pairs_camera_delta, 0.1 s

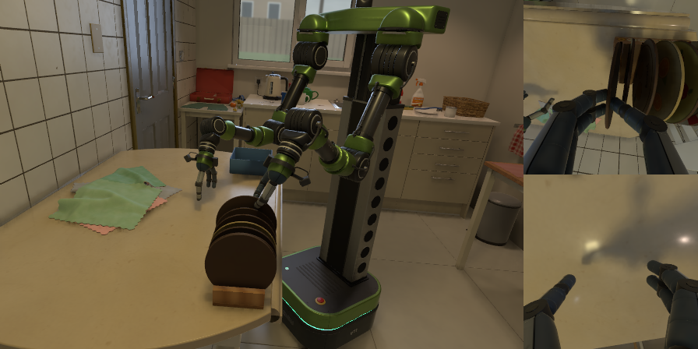R -211 58 1207, -7 93 36, 23 -34 91, 101, tips 0 -59 146, 12 58 146, -12 59 147. L -8 74 843, -47 77 43, -11 43 -90, 0, tips 0 6 145, 12 -9 146, -12 -9 146. Base. Camera 1342, 6 -93 -36

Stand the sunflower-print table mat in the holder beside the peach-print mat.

R: grip=-1 thumb thumb_x=+0 thumb_y=-1 thumb_z=+0 index index_x=+0 index_y=+0 index_z=+0 middle middle_x=+0 middle_y=-1 middle_z=+0 | L: position x=+0 y=+2 z=+2 rotation rx=-0.2 ry=+0.0 rz=+0.0 thumb thumb_x=+0 thumb_y=-25 thumb_z=-14 index index_x=+0 index_y=+25 index_z=-14 middle middle_x=+0 middle_y=+27 middle_z=-16 | base forward=+0 left=+0 turn_left=+0.0
